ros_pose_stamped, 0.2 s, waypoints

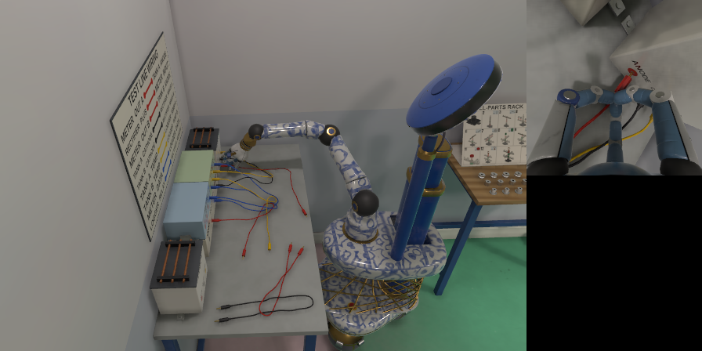R 659 -288 35, 58 -11 -81, 24 -93 30, 0, tips 0 -7 134, 7 3 131, -5 6 134. Base. Camera 473 1165 1134, 1 -78 -63, -100 1 -3
pose: {position: {x: 0.6591, y: -0.2882, z: 0.0353}, orientation: {x: 0.938, y: 0.160, z: 0.289, w: 0.108}}
gripper: {position: 0.0000}
thumb: {thumb_x: 0.0000, thumb_y: -0.0072, thumb_z: 0.1335}
index: {index_x: 0.0072, index_y: 0.0033, index_z: 0.1309}
middle: {middle_x: -0.0054, middle_y: 0.0060, middle_z: 0.1341}
base: {forward: 0.0000, left: 0.0000, turn_left: 0.000}

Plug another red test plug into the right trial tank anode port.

pose: {position: {x: 0.6654, y: -0.2876, z: 0.0358}, orientation: {x: 0.932, y: 0.160, z: 0.306, w: 0.111}}
thumb: {thumb_x: 0.0000, thumb_y: 0.0019, thumb_z: 0.1265}
index: {index_x: -0.0009, index_y: -0.0007, index_z: 0.1249}
middle: {middle_x: 0.0066, middle_y: -0.0039, middle_z: 0.1231}
base: {forward: -0.0001, left: 0.0000, turn_left: 0.000}
